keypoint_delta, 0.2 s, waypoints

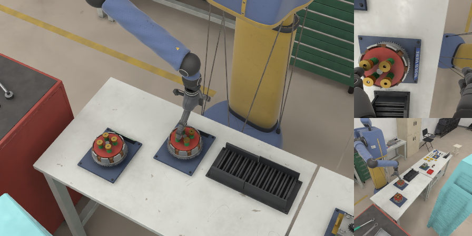R 20 1638 1278, 1 100 2, 50 -2 86, 152, tips 0 -119 157, 15 119 160, -15 119 160. Base. Camera 1749, -2 79 62, 100 3 0

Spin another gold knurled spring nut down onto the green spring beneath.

R480504507504507507503494507t500506505i500500500m500499500 B500500500
